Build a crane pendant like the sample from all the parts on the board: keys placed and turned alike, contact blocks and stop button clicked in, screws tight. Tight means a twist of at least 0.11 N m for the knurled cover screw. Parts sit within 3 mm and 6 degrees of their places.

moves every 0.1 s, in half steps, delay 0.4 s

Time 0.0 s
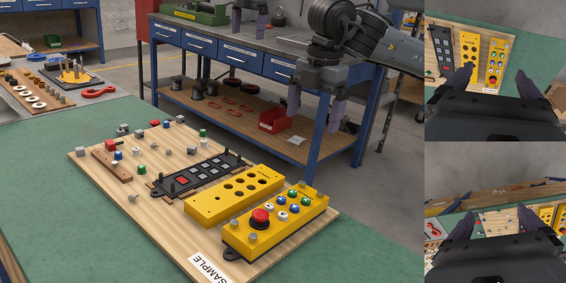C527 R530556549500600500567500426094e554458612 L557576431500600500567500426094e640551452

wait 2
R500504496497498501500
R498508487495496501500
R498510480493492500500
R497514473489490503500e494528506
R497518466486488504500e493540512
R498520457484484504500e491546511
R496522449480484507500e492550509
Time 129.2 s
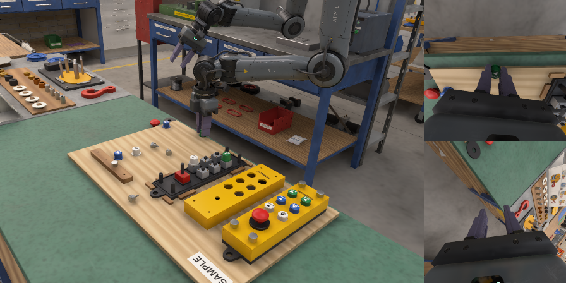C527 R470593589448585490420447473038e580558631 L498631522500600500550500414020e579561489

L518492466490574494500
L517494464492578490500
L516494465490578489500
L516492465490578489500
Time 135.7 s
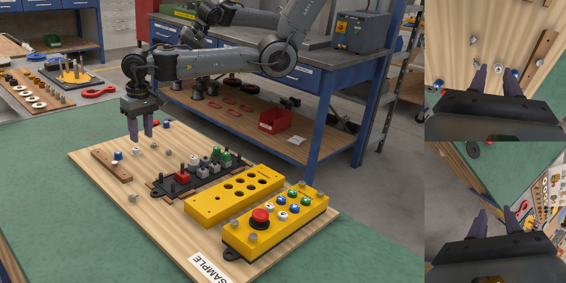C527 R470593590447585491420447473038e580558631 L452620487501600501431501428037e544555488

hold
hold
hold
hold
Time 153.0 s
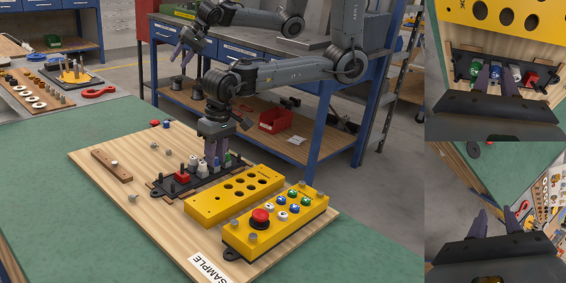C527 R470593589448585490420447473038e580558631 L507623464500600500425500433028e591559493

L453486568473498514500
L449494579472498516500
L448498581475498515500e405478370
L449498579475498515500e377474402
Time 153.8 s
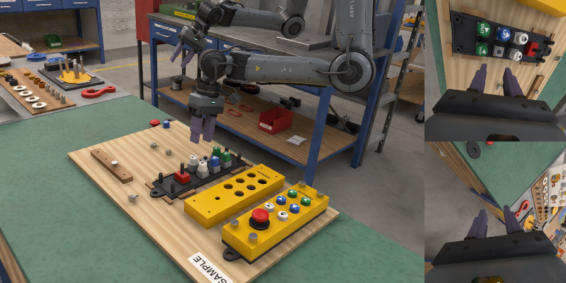C527 R470594589448585490420447473038e580558631 L495616481488596477428475435037e581555458

L446502607526498487500e491534622
L447502606532498484500
L449502602532498484500
L453516595531498486500
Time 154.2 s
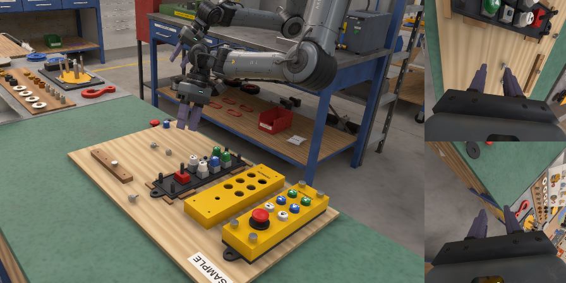C527 R470593589447585491420447473038e580558631 L484616500482592464431462438037e555553456

L461532582529498487500
L478540552518498492500
L490538524508500498500
L497524505503500499500
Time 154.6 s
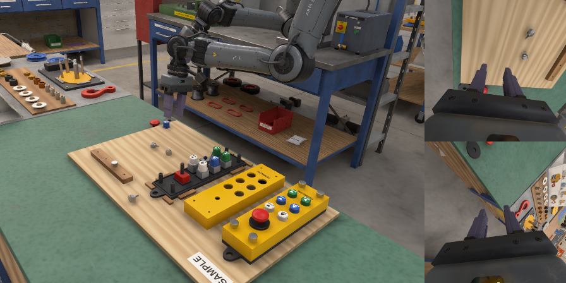C527 R470593589448585491420447473038e580558631 L471617526494599488430488430037e551558492

hold
hold
L499500497
hold
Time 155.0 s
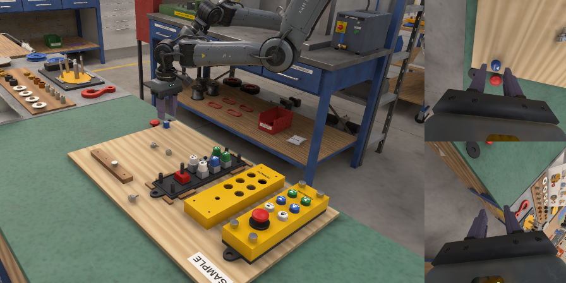C527 R470593590448585491420447473038e580558631 L467625536500600500430500429037e549556502

hold
hold
L499514497
L499526495
L498528496499502502500
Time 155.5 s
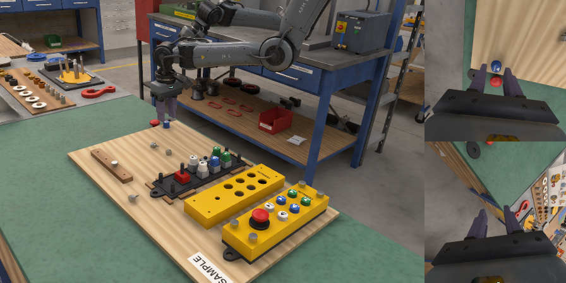C527 R470593589448585490420447473038e580558631 L466625536500600500430500429037e549556502

L498522499499502502463
L500512500500500500500
hold
hold
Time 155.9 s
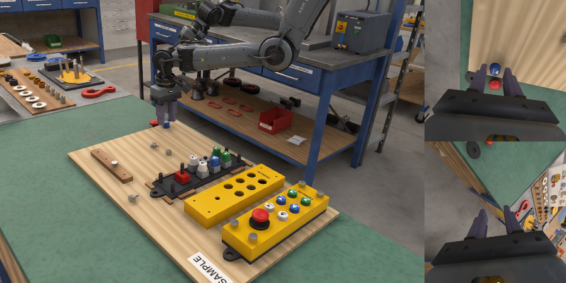C527 R470594589448585490420447473038e580558631 L466629535500600500430500429037e548555503

hold
hold
hold
hold
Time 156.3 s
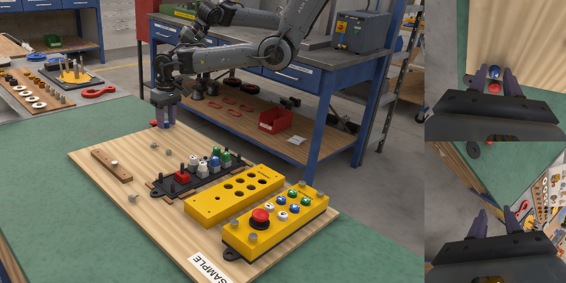C527 R470593589448585490420447473038e580558631 L466631535500600500430500429034e548555503

L500496500
L500472500
L503452495
L521460461
L540480424500502500500
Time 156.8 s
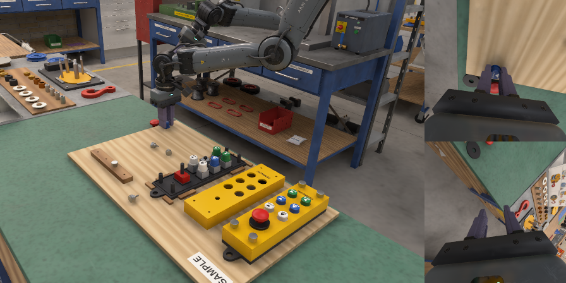C527 R470593589448585490420447473038e580558631 L466631535500600500430500429020e548555503

L552488403
L555488400500502500500
L554486402499504497500
L553486399
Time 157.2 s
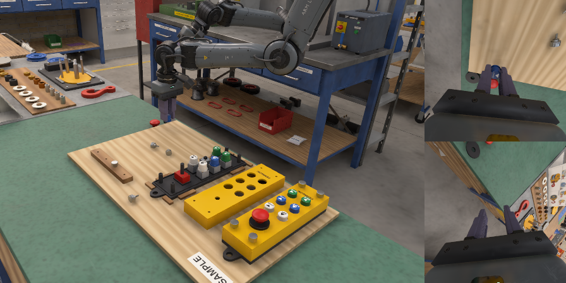C527 R470593590447585490420447473038e580558631 L469623529499600500430500429020e551557499

L553486399500502500500
L555486400
L554486402498502499500
L551486402
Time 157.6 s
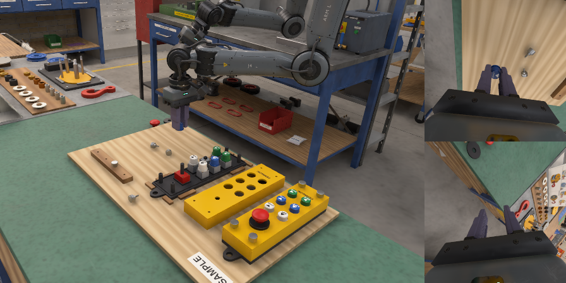C527 R470593589448585490420447473038e580558630 L483620504500600500428500431020e571561488

L548490407500502500500
L545496420500502500500
L527514454498502499500
L508528482
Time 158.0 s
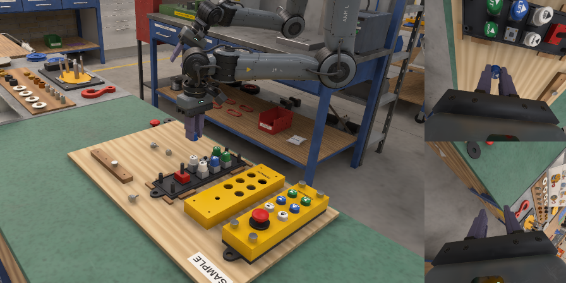C527 R470594589448585490419447473038e580558630 L493617485500600500427500432020e582560487

L499524497
L498510499
hold
hold
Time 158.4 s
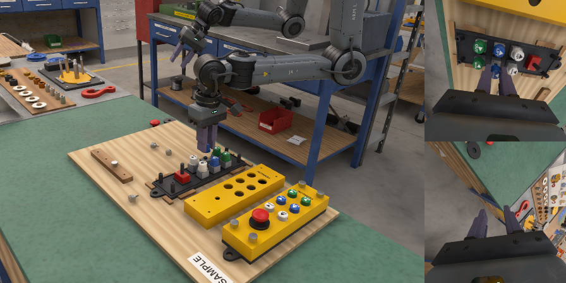C527 R470594589448585490419447473038e580558630 L501618471500600500426500433020e589559491

L499500502
hold
hold
hold
hold
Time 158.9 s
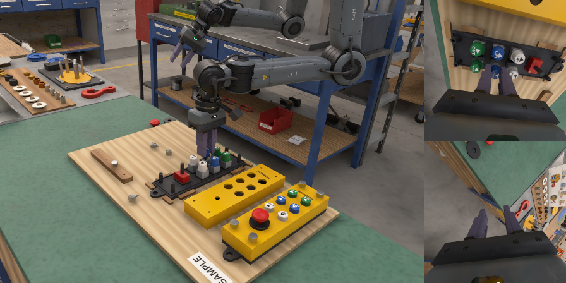C527 R470593589448585490420447473038e580558631 L501620470500600500426500433020e589559491

hold
L503502499
L503504499502500501500
L502506501
L499510502
L500512500
L500510500
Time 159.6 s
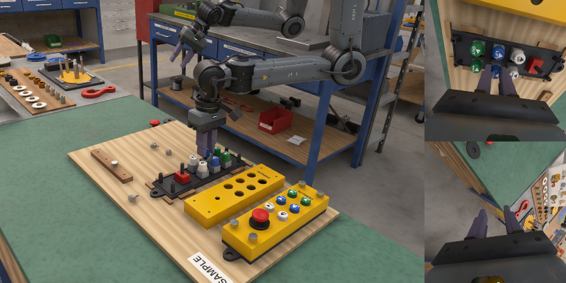C527 R470593589448585490420447473038e580558631 L501621470500600500426500433020e589559491

L500508500
hold
hold
hold
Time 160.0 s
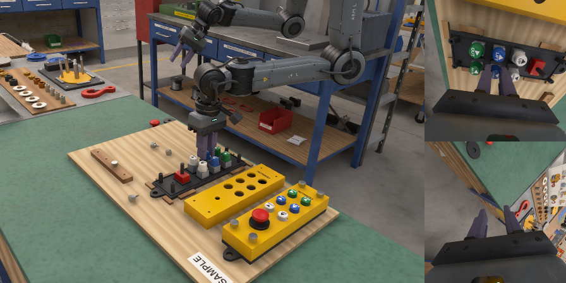C527 R470593589448585490420447473038e580558631 L501623470500600501426500433020e589559492

L500502500500500500510
L500502500500500500508
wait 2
L500490500
L500470500
L509462485500484500540
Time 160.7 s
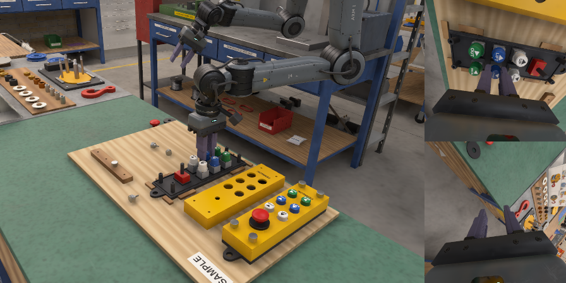C527 R470594589448585490420447473038e580558631 L501623470500600501426500433024e589559492

L525470461500458500540
L536484447500436500540
L537494445500424500540
L534500446500418500540e506500494
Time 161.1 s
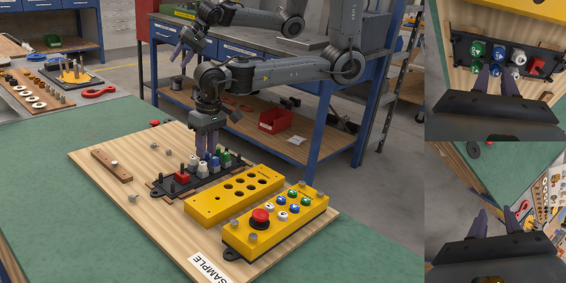C527 R470593590448585490420447473038e580558631 L501619470499600501427500432028e589559492

L532500447499416497540e502500489
L532500447499416497530e499500495
L533500448500416500500e497500498
L536504447500420500500e494502499
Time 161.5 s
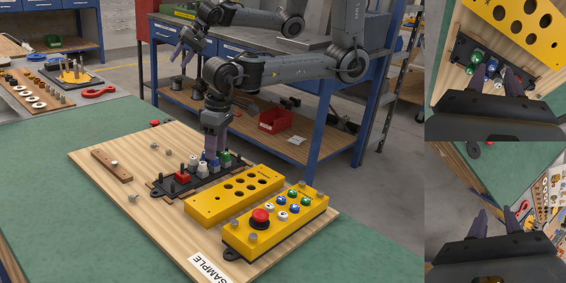C527 R470594589448585490420447473038e580558631 L508616460499600501462500407050e592559494

L536512442498424499500
L529520450498440499500
L518530469500466500500
L508528486500486500500
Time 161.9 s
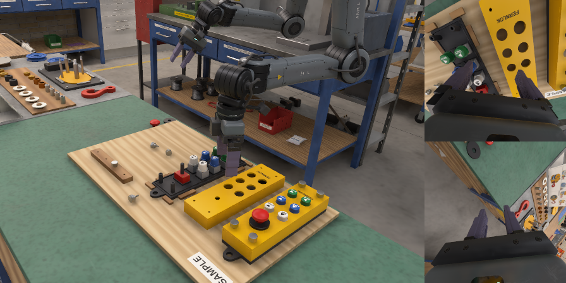C527 R470594589448585490420447473038e580558631 L515616448499600501527501404094e591559494

L502514497
L501502498
hold
hold
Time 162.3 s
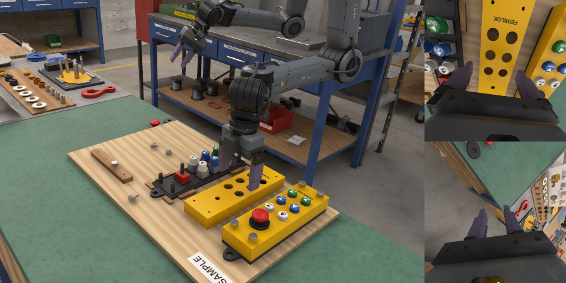C527 R470593589448585490420447473038e580558631 L522621438499600501567501426094e586560497

hold
hold
hold
L498518499501500498500
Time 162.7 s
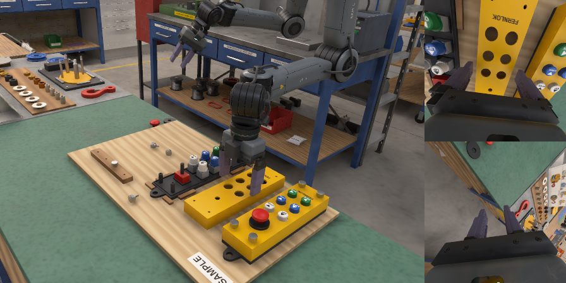C527 R470593589448585490420447473038e580558631 L522622438499600500567500426094e586560497

L497536501
L496536502
L499528502500500500460
L501516498498500499460
L501506498498500499460
hold
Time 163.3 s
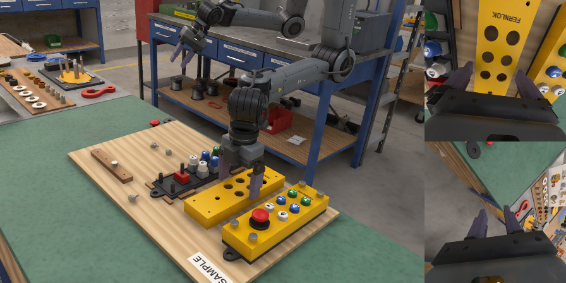C527 R470594589448585490420447473038e580558631 L522626438500600500567500426094e583560498

hold
L500498500500500500460
L500494500500500500490
L498470499500500500490
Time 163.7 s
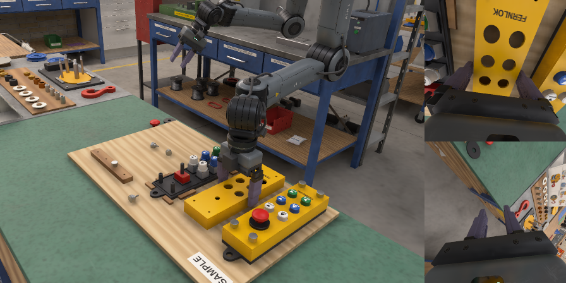C527 R470593589448585490420447473038e580558631 L522630438501600500567499426094e581560499

L498440499500500500490
L498414499499500502500
L494400503500500504500
L471406513493500512500
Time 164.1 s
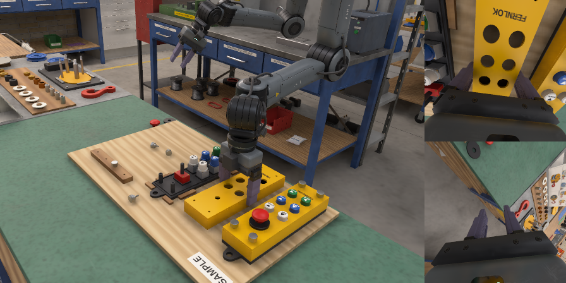C527 R470594590448585490420447473038e580558631 L522630438501600500567499426084e581560499

L441422521485502521500
L406454517479500532500
L384482508478500538500
L384494511479500536500
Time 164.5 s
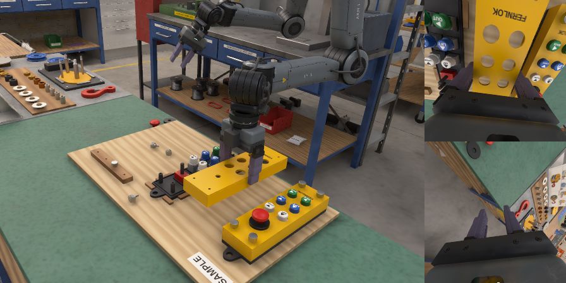C527 R470594589448585490419447473038e580558630 L521612438499600499567500426084e591559490

L406496517482500527500
L464498534497500501500
L519500555515500479500
L547512562525500466500e522492372
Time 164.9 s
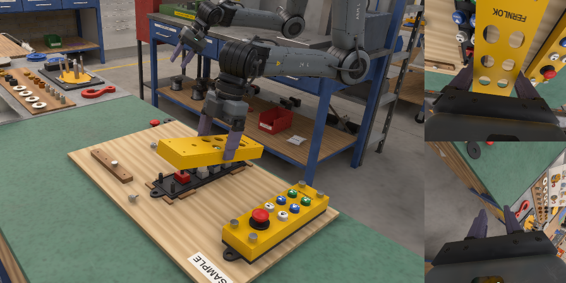C527 R470594589448585490419447473038e580558631 L502601441477596485566504425084e589559493

L550528573529500459500e499490416
L536536565524500463500e482498464
L509538540516500477500e472506504
L495532520509500489500e474506517
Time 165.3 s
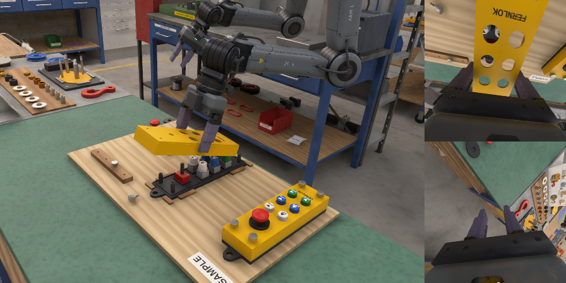C527 R470593589448585490420447473038e580558631 L492601449474595482567504426084e586560485

L496518507
L500506500
hold
hold
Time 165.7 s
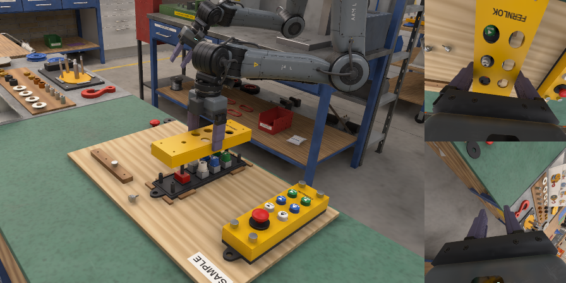C527 R470594590448585490420447473038e580558631 L499608462499600499567500426084e584559475

hold
hold
hold
hold
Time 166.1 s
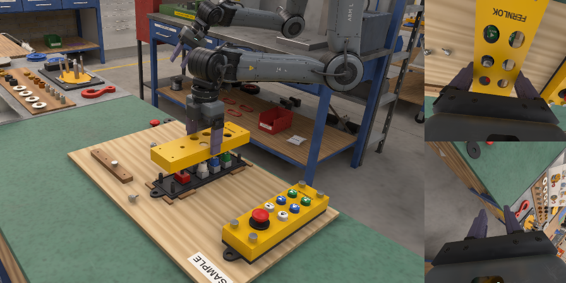C527 R470594589448585490420447473038e580558631 L499611462500600500567500426084e582559476

hold
L500502500
L502508501
L502518501
L502526501
L499530502
L498534499
L500534500
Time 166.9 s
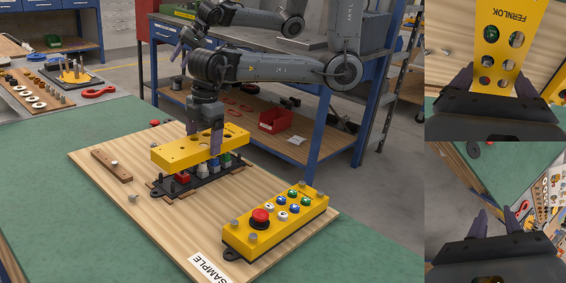C527 R470593589448585490420447473038e580558631 L499611463500600500567500426084e583560477

L500532500
L500528500
L498522499
L500514500
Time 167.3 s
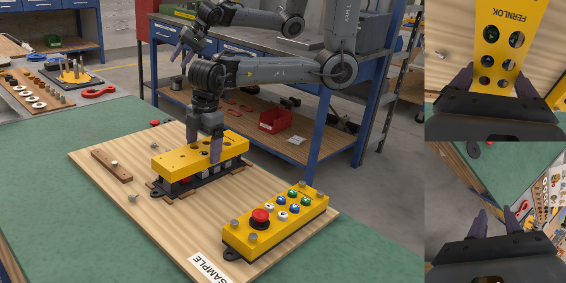C527 R470594589448585490420447473038e580558631 L499618463500600500567500426084e581560484

hold
L501500498
hold
hold
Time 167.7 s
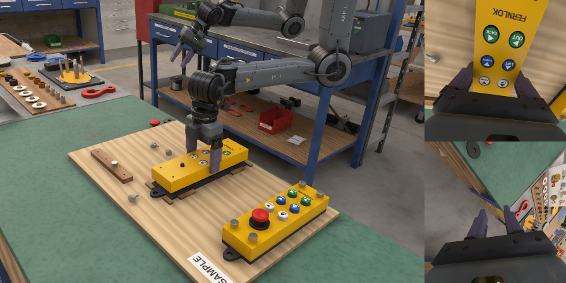C527 R470593590448585490420447473038e580558631 L499625463500600500567500426084e579561490

hold
hold
hold
hold
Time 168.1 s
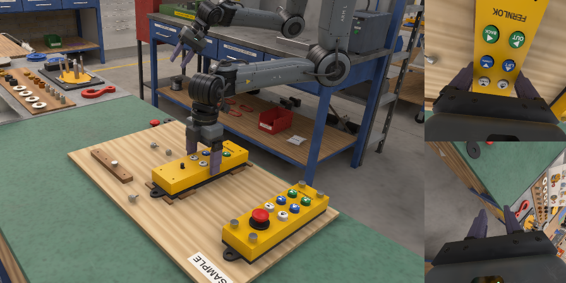C527 R470594589448585490420447473038e580558631 L499626463500600500567500426084e579561491

L497500501
L497500501497500501500
hold
L501502498
L500506500
L499508502
L500508500
hold
